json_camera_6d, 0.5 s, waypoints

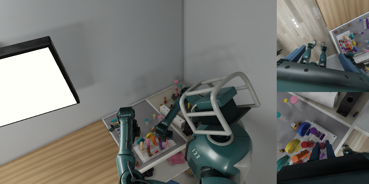R 184 305 1467, 23 41 88, 96 7 -29, 19. L -25 258 1086, 13 78 62, 18 -63 75, 110. Base. Camera 1253, -13 -78 -62
{"right": {"position": [0.184, 0.305, 1.467], "rotation": [0.182, -0.911, 0.371, 0.955, 0.074, -0.286], "gripper": 0.019}, "left": {"position": [-0.025, 0.258, 1.086], "rotation": [-0.976, -0.013, 0.219, 0.178, -0.631, 0.755], "gripper": 0.110}, "base": [0.000, 0.000, 0.000]}

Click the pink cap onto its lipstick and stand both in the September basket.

{"right": {"position": [0.186, 0.321, 1.479], "rotation": [0.182, -0.910, 0.372, 0.956, 0.075, -0.284], "gripper": 0.015}, "left": {"position": [-0.025, 0.258, 1.086], "rotation": [-0.976, -0.013, 0.219, 0.179, -0.631, 0.755], "gripper": 0.110}, "base": [0.000, 0.000, 0.000]}
